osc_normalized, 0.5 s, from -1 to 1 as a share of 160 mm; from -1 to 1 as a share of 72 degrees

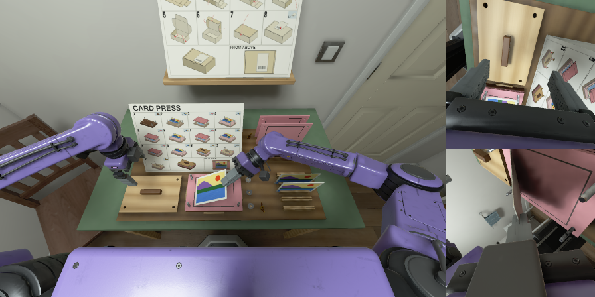R 348 -9 124, -43 74 -52, 0 -58 -82, 0. L 375 299 176, 0 0 -100, 100 0 0, 94. Base. Head 0 57. Camera 120 0 703, 54 0 -84, 0 -100 0

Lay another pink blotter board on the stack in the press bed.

[0.003, -0.043, -0.070, 0.000, 0.000, 0.000, 0.70, 0.000, 0.000, 0.000, 0.000, 0.000, 0.000, -1.00, 0.000, 0.000, 0.000, 0.000, 0.000]
